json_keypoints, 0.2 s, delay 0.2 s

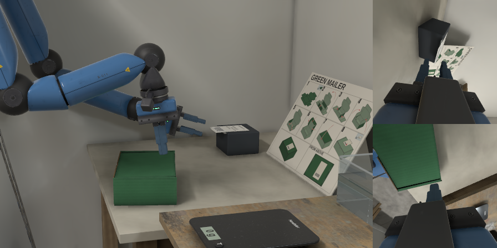R 519 -166 993, 14 -1 -99, 99 -8 14, 0. L 676 285 933, 95 -18 -26, 27 4 96, 30. Base. Camera 418 -1517 1379, 11 97 -23, 99 -12 0
{"right": {"points": [502.3, -165.0, 1112.3, 509.2, -165.3, 992.1, 529.0, -166.9, 994.9]}, "left": {"points": [561.8, 307.0, 964.5, 682.4, 286.2, 957.4, 668.9, 284.2, 909.3]}, "base": [0.0, 0.0, 0.000]}

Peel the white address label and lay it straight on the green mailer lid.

{"right": {"points": [502.4, -165.2, 1112.2, 509.3, -165.5, 992.0, 529.0, -167.1, 994.8]}, "left": {"points": [590.8, 304.5, 964.5, 711.4, 283.7, 957.4, 697.9, 281.7, 909.3]}, "base": [0.1, 0.0, 0.000]}
